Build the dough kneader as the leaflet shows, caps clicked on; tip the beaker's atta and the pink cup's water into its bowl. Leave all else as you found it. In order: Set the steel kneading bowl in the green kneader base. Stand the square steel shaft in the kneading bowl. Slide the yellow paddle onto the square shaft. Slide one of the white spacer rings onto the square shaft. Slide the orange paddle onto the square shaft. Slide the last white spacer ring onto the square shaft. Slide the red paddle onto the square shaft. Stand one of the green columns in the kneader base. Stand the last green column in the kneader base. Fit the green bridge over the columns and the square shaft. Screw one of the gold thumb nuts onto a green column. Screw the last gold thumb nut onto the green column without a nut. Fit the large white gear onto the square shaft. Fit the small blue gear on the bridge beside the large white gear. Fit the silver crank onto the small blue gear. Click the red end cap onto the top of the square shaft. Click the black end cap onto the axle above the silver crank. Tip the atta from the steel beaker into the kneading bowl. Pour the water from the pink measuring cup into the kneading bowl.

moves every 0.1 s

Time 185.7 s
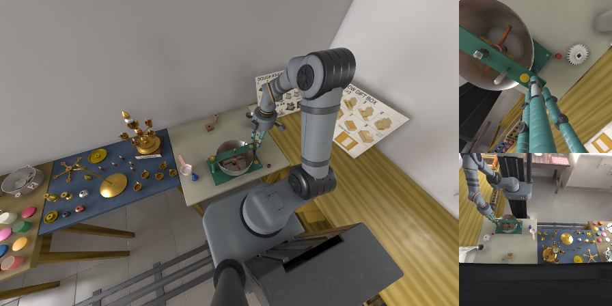C558 R543665366496600499493501600028e557550327 E478558

R499503499500561500500
R499503499499560500500e501501496
R499503500499560501500
R499502500500560501500
R498502500500560501500
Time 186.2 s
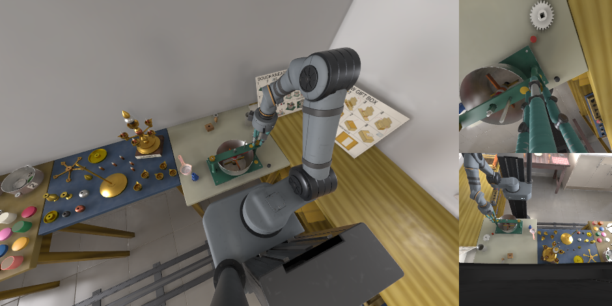C558 R543664366496600503581501559027e557548324 E478558

R498502500500560501500
R498502500500560501500
R498502500500560501500e497502500
R498502501500560500500
R499502501500560501500
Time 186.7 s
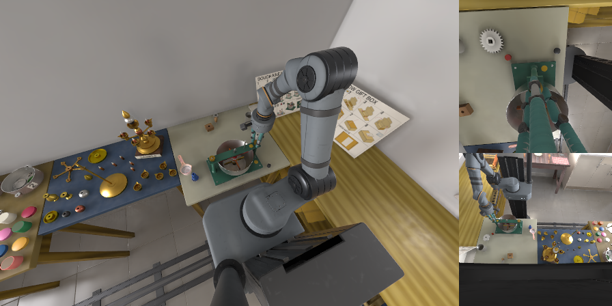C558 R542664366501600505582501443027e555548324 E478558

R499502501500560501500
R499502501500560500500
R499502501500559500500e498505503
R499502501500560500500
R499502501501561500500
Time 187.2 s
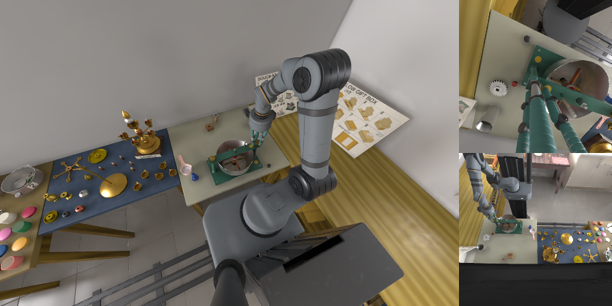C558 R542665366504600501485502401028e554550325 E478558

R499502501501560500500
R500502501500560500500
R500502501500556500511
R500502501500536499500
hold
